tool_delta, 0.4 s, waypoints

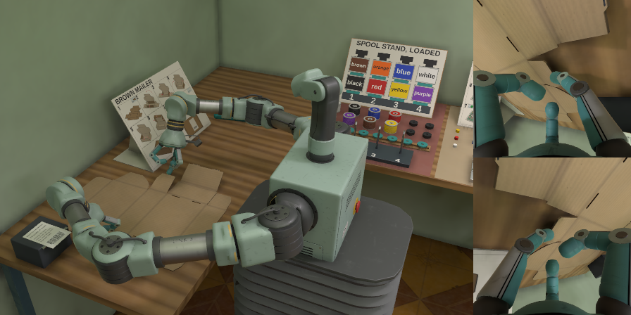R -254 969 1441, -18 91 -38, -39 -42 -82, 13, tips 0 -5 149, 17 9 108, -16 10 108. L -410 969 1102, 18 91 38, -38 42 -82, 12, tips 0 5 149, 16 -9 108, -16 -10 108. Base. Camera 1817, -1 54 84, 100 1 0

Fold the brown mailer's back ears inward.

R501549493539500500501t500512494i500500501m500500500 L501451493461500500502t500488493i501500500m500500500 B500500500
